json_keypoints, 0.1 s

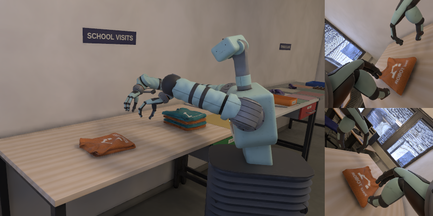R 640 -191 962, 11 27 -96, 37 88 29, 36, tips 13 15 104, 18 63 105, 4 64 105. L 535 -85 962, 27 12 -95, -86 -41 -30, 36, tips 12 -15 104, 18 -63 105, 3 -64 105. Base. Camera 285 1245 1336, 12 -96 -24, -99 -14 5
{"right": {"points": [626.4, -223.2, 1076.6, 629.7, -215.4, 953.7, 650.5, -166.3, 970.0], "thumb": [12.7, 14.9, 104.3], "index": [17.8, 63.1, 105.1], "middle": [3.6, 63.6, 105.2]}, "left": {"points": [502.0, -100.0, 1076.6, 510.2, -96.7, 953.7, 558.8, -73.4, 970.5], "thumb": [12.4, -14.8, 104.1], "index": [17.6, -63.5, 105.0], "middle": [3.4, -64.1, 105.1]}, "base": [0.0, 0.0, 0.000]}

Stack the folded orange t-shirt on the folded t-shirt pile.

{"right": {"points": [633.5, -220.5, 1056.5, 639.2, -207.4, 934.1, 659.7, -158.9, 953.0], "thumb": [13.1, 15.1, 104.2], "index": [17.8, 63.4, 104.8], "middle": [3.7, 63.2, 105.7]}, "left": {"points": [509.7, -101.6, 1056.5, 523.3, -95.6, 934.1, 570.9, -72.0, 953.7], "thumb": [12.3, -14.6, 104.1], "index": [17.6, -63.6, 105.0]}}
